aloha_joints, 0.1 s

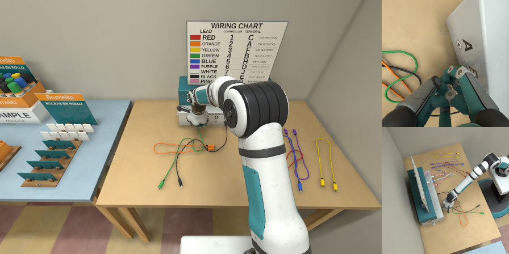R joints -15 37 89 -7 40 95, 697 152 886, 26 -2 -97, 24 -97 8, 13, tips 0 24 107, 10 -5 146, 4 10 148, 4 -7 126, 23 9 81. Torso joints 608. Base. Head 0 45. Camera 23 188 1557, 71 0 -71, 0 -100 0
[-0.264, 0.638, 1.560, -0.127, 0.698, 1.663, 0.08, 0.000, 0.024, 0.107, 0.010, -0.005, 0.146, 0.004, 0.010, 0.148, 0.004, -0.007, 0.126, 0.023, 0.009, 0.081, 0.608, 0.000, 0.000, 0.000, 0.001, 0.785]

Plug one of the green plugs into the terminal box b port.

[-0.263, 0.641, 1.557, -0.127, 0.695, 1.664, 0.16, 0.000, 0.028, 0.100, 0.019, 0.003, 0.149, 0.015, 0.007, 0.147, 0.010, -0.014, 0.115, 0.020, 0.006, 0.093, 0.608, 0.000, 0.000, 0.000, 0.001, 0.785]
